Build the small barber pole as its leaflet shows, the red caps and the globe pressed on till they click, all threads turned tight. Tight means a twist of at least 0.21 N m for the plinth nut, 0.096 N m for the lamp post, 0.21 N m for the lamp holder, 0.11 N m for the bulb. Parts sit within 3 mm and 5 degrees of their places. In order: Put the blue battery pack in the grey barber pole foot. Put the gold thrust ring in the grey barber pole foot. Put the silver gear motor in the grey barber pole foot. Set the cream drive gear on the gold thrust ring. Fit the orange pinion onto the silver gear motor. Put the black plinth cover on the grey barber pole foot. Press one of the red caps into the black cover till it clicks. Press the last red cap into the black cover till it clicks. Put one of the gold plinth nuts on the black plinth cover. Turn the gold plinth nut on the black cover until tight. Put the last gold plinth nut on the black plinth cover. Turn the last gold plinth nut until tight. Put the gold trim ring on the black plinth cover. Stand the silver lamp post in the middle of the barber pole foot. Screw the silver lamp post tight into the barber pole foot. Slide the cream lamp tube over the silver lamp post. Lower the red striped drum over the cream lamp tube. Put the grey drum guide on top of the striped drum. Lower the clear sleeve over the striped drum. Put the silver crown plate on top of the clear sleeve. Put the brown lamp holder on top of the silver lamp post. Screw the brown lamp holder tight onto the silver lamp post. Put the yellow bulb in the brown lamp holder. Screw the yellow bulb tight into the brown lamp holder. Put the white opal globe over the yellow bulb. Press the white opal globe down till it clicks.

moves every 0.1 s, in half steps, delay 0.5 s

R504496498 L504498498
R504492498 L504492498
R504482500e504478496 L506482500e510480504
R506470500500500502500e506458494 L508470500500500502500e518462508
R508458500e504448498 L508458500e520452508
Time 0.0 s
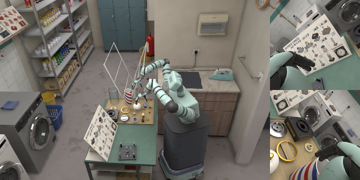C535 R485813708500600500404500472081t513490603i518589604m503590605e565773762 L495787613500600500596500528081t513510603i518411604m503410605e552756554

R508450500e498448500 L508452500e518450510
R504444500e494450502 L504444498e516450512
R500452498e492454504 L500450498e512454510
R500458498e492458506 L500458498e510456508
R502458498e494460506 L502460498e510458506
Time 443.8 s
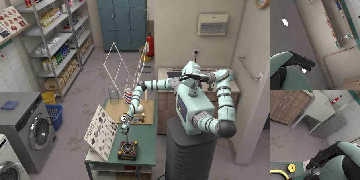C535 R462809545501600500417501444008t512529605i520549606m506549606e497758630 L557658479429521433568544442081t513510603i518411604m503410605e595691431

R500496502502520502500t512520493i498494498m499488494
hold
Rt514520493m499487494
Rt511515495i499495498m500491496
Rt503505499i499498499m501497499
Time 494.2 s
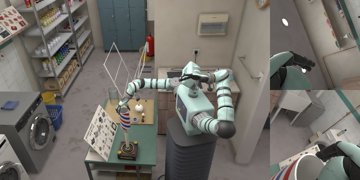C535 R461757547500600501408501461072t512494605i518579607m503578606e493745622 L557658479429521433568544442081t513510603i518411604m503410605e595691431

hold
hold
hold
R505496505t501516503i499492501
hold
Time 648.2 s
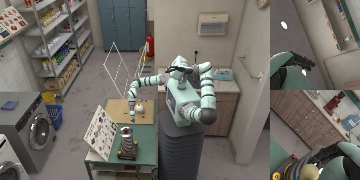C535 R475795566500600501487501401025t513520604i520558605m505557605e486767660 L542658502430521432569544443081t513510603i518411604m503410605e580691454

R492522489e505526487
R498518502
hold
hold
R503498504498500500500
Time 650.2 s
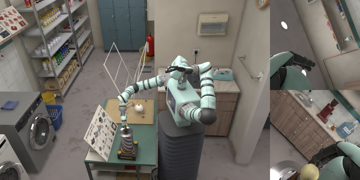C535 R462789545503600492491493401025t513520604i520558605m505557605e480767639 L541658502430521432569544443081t513510603i518411604m503410605e580691454

R502500500509506504500
R504498499516514507500
R504498499511522504500
R502498500504528501500
R502498500500532500500t503516496m500494499
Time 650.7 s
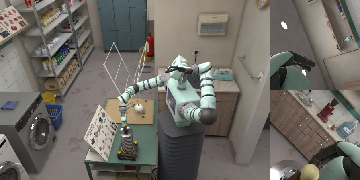C535 R461790545503600492491493401024t513520604i520558605m505557605e480768639 L541658502430521432569544443081t513510603i518411604m503410605e580691454

R502498502500534500500
R502496502500534500500
R502496500500538500500
R504498499500560500500e496492480
R504498499502584500500
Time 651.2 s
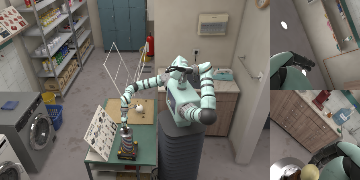C535 R461791545500600500473500404024t512519604i520557605m505556604e479764638 L541659502430521432569544443081t513510603i518411604m503410605e580691454

R504498499502598500500
R504498499500600500500
R504498497500600502500
R504498497502592502500t505517496
R502496498502558502500
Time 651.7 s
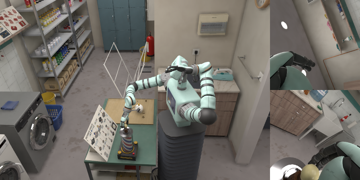C535 R462791545500600500433500426024t512520604i520557605m505556605e478762636 L541658502430521432569544443081t513510603i518411604m503410605e580691454

hold
R502496500
R502498500500500498500
hold
R502496500500500500500
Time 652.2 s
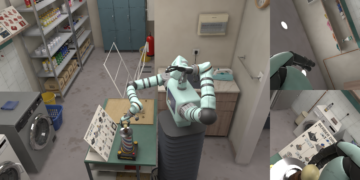C535 R462791545499600500400499505024t511520604i520557605m505556605e476750620 L542658502430521432569544443081t513510603i518411604m503410605e580691454

hold
hold
hold
Rt504514497i499493498
Rt502506499i499497499m500498499
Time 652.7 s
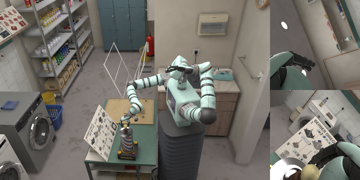C535 R462791545499600500400499509024t512520604i520557605m505556605e476748617 L542658502430521432569544443081t513510603i518411604m503410605e580691454

R502498498t500499500i500501500m500501500
Rt500499500
Rt500499500i500502500m500502500
Rt501498500i500503500m500502500
Rt501497500i500504500m500503500
Rm500503500
Rt500499500m500503500
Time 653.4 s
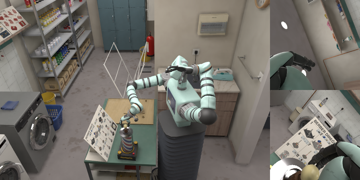C535 R462791545499600500400499509027t512518605i520558605m505557605e476747617 L542658502430521432569544443081t513510603i518411604m503410605e580691454

Rt500501500
hold
R502496502500496500500
R502496502500490500500
R503498504500458498500m501500500
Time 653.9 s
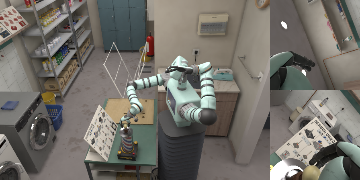C535 R462791544499600500400499509034t512515605i520562605m505561606e476748617 L541659502430521432569544443081t513510603i518411604m503410605e580691454

R501498504500420498500
R501496506500402500500
R501496506498396502500
R501498504498394500500
R500498502498394500500
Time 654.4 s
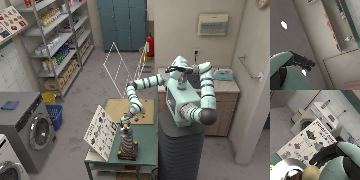C535 R462791544500600500400500501034t512516605i520562605m505563606e476748618 L542659502430521432569544443081t513510603i518411604m503410605e580691454

R500496502498396500500
R500496500498396500500e504514499
R500496500498396498500
R500496502500396498500e498504453
R502496502500396500500
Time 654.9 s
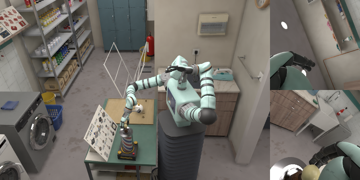C535 R462791545500600501440501420034t512516605i520562605m506562606e478761634 L541658502430521432569544443081t513510603i518411604m503410605e580691454

R502496500500396500500
R502496500500396500500
R504496501500398500500
R504496501500430500500
hold
